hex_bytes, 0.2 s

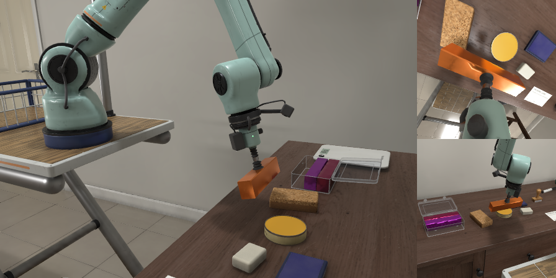R 99 273 721, 23 96 -13, 23 -18 -96, 0. Camera 395, -1 27 96, 100 3 0

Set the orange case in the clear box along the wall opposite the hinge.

9F67037C5714913805FFF
